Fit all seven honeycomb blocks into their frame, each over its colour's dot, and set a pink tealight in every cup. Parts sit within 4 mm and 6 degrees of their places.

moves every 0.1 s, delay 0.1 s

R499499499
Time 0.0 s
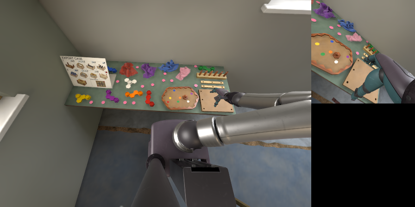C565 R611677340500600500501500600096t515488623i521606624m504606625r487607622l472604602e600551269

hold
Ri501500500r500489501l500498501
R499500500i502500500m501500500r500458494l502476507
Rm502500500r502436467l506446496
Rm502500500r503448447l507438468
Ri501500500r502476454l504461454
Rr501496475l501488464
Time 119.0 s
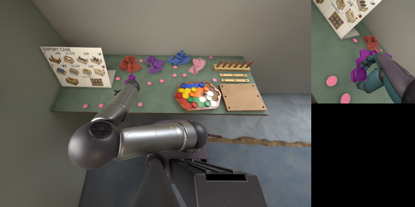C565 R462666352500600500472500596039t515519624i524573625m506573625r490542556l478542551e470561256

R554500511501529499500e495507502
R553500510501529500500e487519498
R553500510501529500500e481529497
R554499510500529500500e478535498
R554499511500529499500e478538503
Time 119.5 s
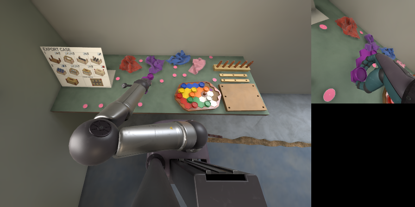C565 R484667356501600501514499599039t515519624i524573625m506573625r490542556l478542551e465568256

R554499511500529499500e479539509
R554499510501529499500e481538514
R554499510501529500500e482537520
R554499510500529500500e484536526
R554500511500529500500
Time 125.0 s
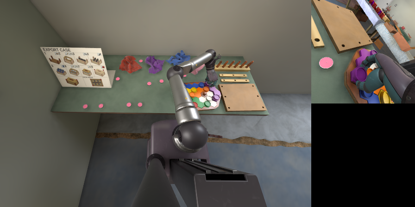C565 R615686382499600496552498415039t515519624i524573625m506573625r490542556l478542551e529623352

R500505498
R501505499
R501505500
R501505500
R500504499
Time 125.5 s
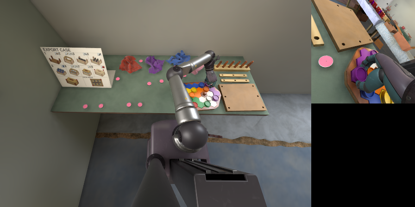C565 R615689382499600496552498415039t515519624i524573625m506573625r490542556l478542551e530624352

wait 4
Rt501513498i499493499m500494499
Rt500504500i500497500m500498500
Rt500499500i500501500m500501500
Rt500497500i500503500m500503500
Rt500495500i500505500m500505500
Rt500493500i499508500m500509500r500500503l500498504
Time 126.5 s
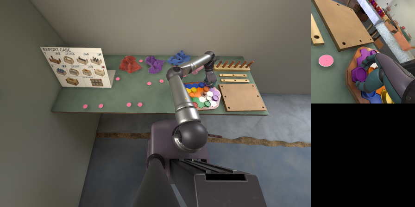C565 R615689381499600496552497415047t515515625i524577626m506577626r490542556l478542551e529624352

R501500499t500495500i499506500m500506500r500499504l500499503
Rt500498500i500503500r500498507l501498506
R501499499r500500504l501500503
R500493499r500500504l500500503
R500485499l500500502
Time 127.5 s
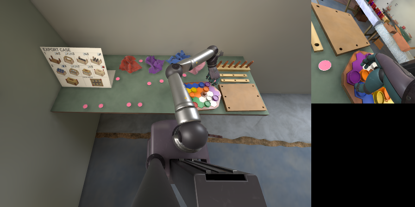C565 R615676381500600498552499414055t515512625i524582626m506582626r490541565l479540559e527618352

hold
hold
Rl500499501
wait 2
Rt500498500i499503500m500495498
Rt500490501i496511501m499481488
Rt500482500i495519500m499468471
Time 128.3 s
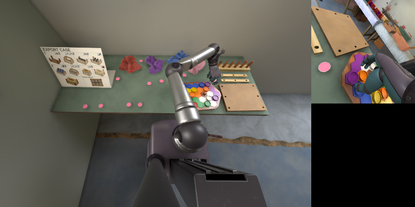C565 R615674381500600499551499414055t515511625i524583626m506579625r490540566l478539560e527617352

Rt500479498i494520498m500468457
Ri494512497m501483464
Rt500492498i496505498m501493478
hold
Rm500499496
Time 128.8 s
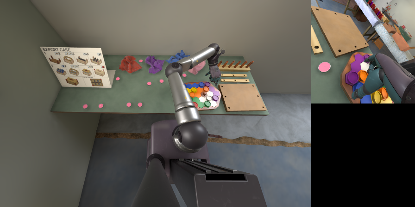C565 R615674381500600499551499414071t515488623i516605624m506544577r490540566l478539560e527617352

hold
R499498500t500511502i500495502
R495493503500498500500t500517502i500489502
R488488508500496500500t500516501i500489501
R478489515500489500500t500511500i500487500
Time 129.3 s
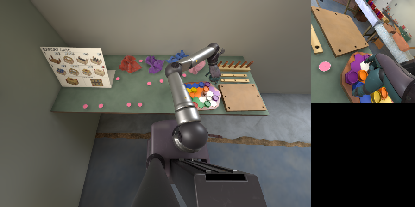C565 R612672383500600499554499416050t515504625i515594626m506544575r490540566l478539560e526616352

R469493520500483500500t500510500i500490500
R463498523501478500500t500507500i500488500e463500492
R462500524501476500500t500506500i500489500e462501490
R463500524501475500500t500504500i500496500e464503489
R464499524500475500500i500496500
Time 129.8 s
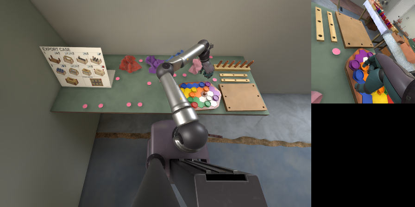C565 R599671393500600499576500435034t515513625i515580625m506544575r490540566l478539560e511615348

R464500524500475500500t500502500
R464502524500475500500t500499500
R464503524501476500500t500506499i500492499m500500498r500500499l501501499
R465505523501476500500t500503500i500497500m500500499r501500500l501500500
R466510523501476500500t500501500i500501500m501500500e476504487
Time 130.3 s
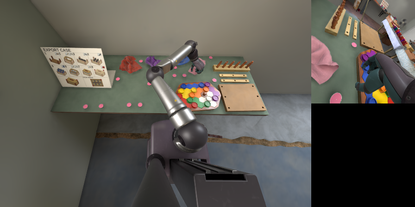C565 R583673403500600500594499466027t515517624i516574625m506544573r490540566l479539559e498615343

R468515521500475500500m500500501e480507489
R471523519500475500500r499500500e482512489
R476528516500476501500r499500500
R484535510501482501500
R492535505501488500500
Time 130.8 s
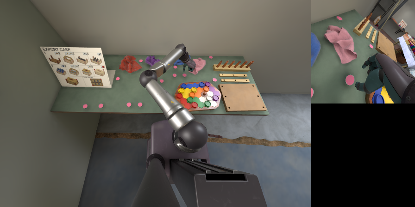C565 R571682412500600499600500501030t515516625i515577625m506544574r490540566l479539560e491618338

R497524501501494500500
R500512500
hold
hold
hold
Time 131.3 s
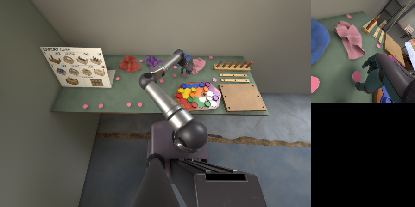C565 R570689412500600500600500506030t515516625i515577625m506544574r490540566l479539560e491621338

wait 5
R500505498
R500512498
R500518498
R500519499
R501515499e503513501
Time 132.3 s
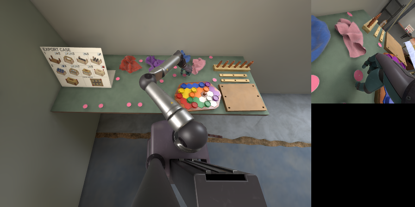C565 R570694412500600500600500506030t515516625i515577625m506544574r490540566l479539560e491623338

R500509499
R500504499
R500500499500500500500
hold
Rt500506500i499495500
hold
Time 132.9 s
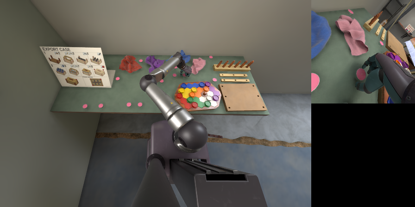C565 R570696412500600500600500506030t515516625i515577625m506544574r490540566l479539560e491625337

Ri500495500
Rt500505500i500495500
Rt500505500i500495500
Ri500495500
Rt500503499
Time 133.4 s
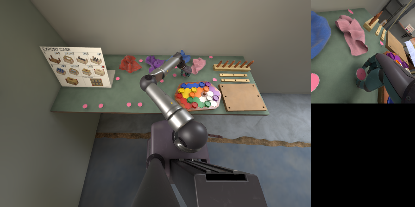C565 R570696412500600500600500506020t515523625i515571626m506544574r490540566l479539560e491625337

Rt501505499i501494499m500500497r500500497l500500498
hold
Rt501508499i501492499m500500497r500500497l501500497
Rt500508499m500500497r500500497l501500497
Rm500500497r500500497
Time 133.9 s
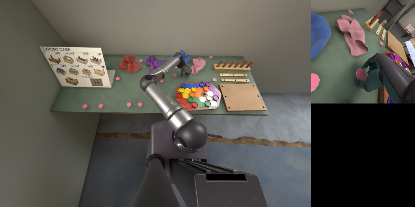C565 R570696412500600500600500506019t515523625i515570626m506544570r490540563l479539557e491625337

hold
Ri500493498m500500497r500501498l500501499
R501494499
R501483499
R502467497500498500500r500501499l500501499
R505452493500494500500
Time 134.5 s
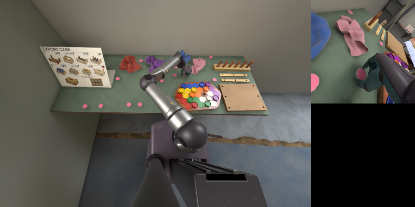C565 R570693412500600500600500506019t515523625i515570625m506544566r490541560l479540555e490622337

R511446484500491500500e487464493
R518448473500489500500
R524457462500488500500
R530468454500488500500
R533479448500487500500e499454492
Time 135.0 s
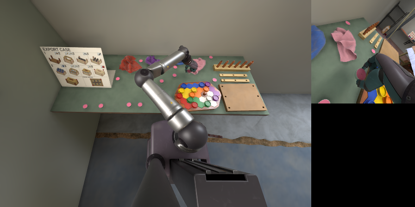C565 R576673402500600500598500520019t515523625i514570625m506544566r490541559l478541554e486604334

R535487445500487500500e507453495
R536492444500487500500
R536496444500488499500
R536499445499488499500e539437500
R534501446499488499500e548439499
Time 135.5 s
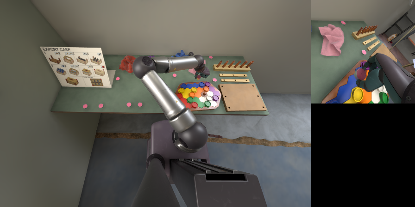C565 R591668380500600501593500538019t515523625i514570625m506544566r490541559l478541554e494580332

R534503447499488500500e547456503
R534506447499488500500e539481510
R534510448500488500500e530508520
R533517450500488499500e528529529
R529523456501489499500e529541532
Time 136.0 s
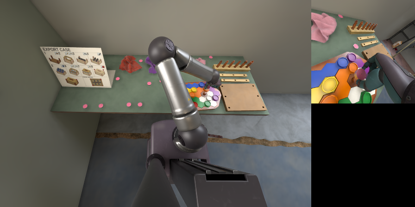C565 R606671355499600500584501554019t515523625i514570625m506544566r490541559l478541554e510573338

R521528469500492499500
R511528483500495500500
R504519493
R501509498
R501502499
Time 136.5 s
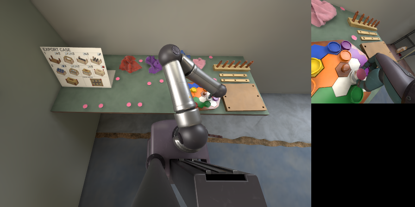C565 R611681347500600500580500560019t515523625i514570625m506544566r490541559l478541554e517586346

hold
hold
Rt499507499
hold
R500500500
hold
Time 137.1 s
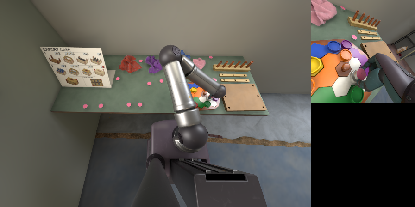C565 R611681347500600500580500560019t514523625i514570625m506544566r490541559l478541554e517586346

hold
hold
R501504499
R501509499
R501512499
R501511499
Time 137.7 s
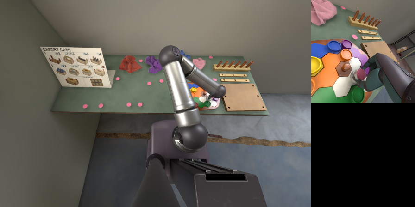C565 R611683347500600500580501560019t514523625i514570625m506544566r490541559l478541554e517589347

R501507499
R501504499t501506499i501495499
R501502499t500502500i500498500
Rt500499500i500501500
Rt500497500i500503500
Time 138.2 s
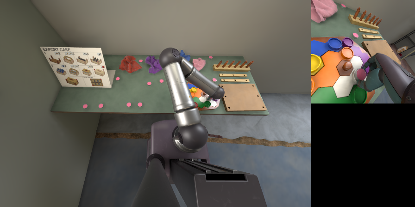C565 R611686347500600500580500560020t514522625i515571626m506544566r490541559l478541554e518591347

Rt500495500i500505500
Rt501492500i500508500m500500504r500500502l500500502
Rt501492499i500505500m500500506r500500503l500500503
Rt501496500m500500506r500500504
Rt500498500m500500504
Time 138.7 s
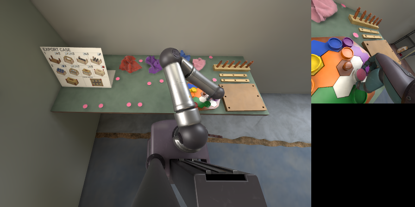C565 R611686347500600500580500560031t515516624i514578626m506543571r490541562l478540556e518591347

R500500499t500499500r500500502l500500502
Rr500500502
Rm500500501
Rl500499501
Rr500499501
hold
Rl501499501
R501498499t499500500
R501489499
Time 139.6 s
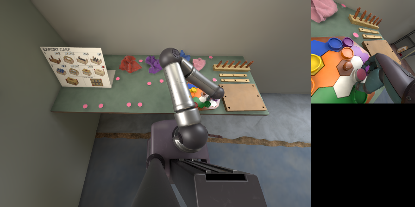C565 R611686347500600500580500560031t515515624i515578626m506543574r490540566l479539560e518591347

R502478501501499500500
R506467511501497500500
R513463524500494500500
R520469539500493500500t500501500
R526479548500492499500
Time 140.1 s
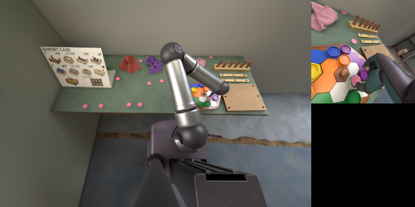C565 R614674354500600500576500564031t515515624i515578626m506543574r490540566l479539560e520580344

R529488554500492500500
R530494556500491500500e527509509
R530498556501491500500e529514510
R529502556501491500500e530520511
R528507556501491500500e532524511
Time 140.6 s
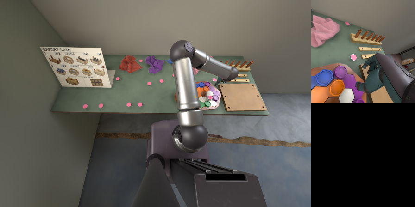C565 R627671378500600500568500574030t515516624i515578626m506543574r490540566l479539560e532583347

R528514554501492500500
R525526547501492499500
R520536539501492499500
R513539525
R506536513501497500500e516526504
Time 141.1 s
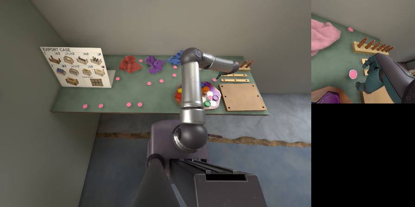C565 R637682397500600500558500581030t515516624i515578626m506543574r490540566l479539560e545596351

R502523503e508518503
R500511500
hold
R500500499
hold
hold
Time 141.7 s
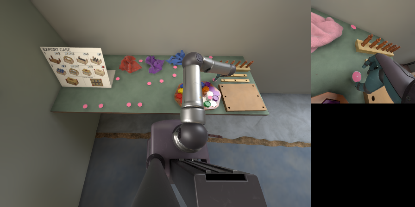C565 R637688398500600500558499582030t515516624i515578626m506543574r490540566l479539560e547600352

hold
R500505498
R500512498
R500518498
R500520499
R500516499
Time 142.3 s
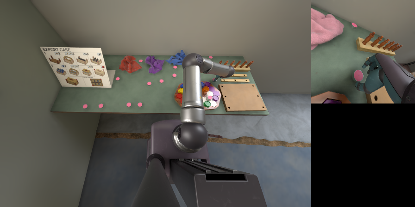C565 R637693398500600500558500582030t515516624i515578626m506543574r490540566l479539560e548603352

R500510499
hold
R500501499
hold
Rt500505500i500494500
hold
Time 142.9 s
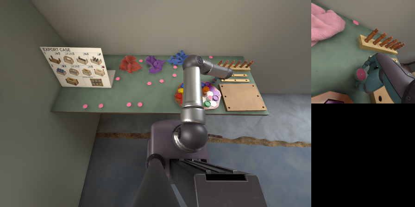C565 R637696398500600501558499582029t515517624i515578626m506543574r490540566l479539560e549604352

Ri500494500
Rt500504500i500494500
Rt500504500i500494500
Rt500504500i500494500
Rt500502499i500496499
Rt500505499i501493498m500500498r500500498l500501498
